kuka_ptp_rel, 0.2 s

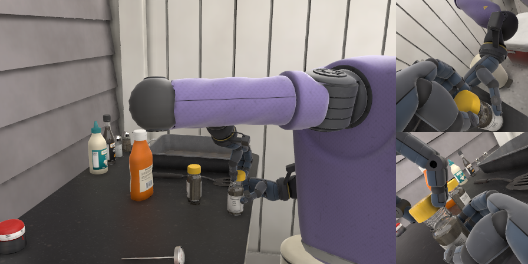R joints 68 -1 -117 93 -36 -56 -172, 384 211 46, 1 97 -24, 100 -1 1, 35, tips 17 11 105, 26 62 107, 7 62 107. L joints 108 74 -115 136 81 -39 -5, 378 215 115, 1 0 -100, -39 92 0, 30, tips 17 -15 106, 26 -60 106, 7 -60 106. Torso joints 254. Camera -365 842 488, 80 -54 -26, -55 -83 1

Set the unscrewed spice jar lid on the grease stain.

R: GRIP(20.0)
L: PTP_REL {A1 0.56, A2 0.24, A3 0.47, A4 0.30, A5 0.86, A6 -0.66, A7 -0.14}
L: GRIP(14.8)
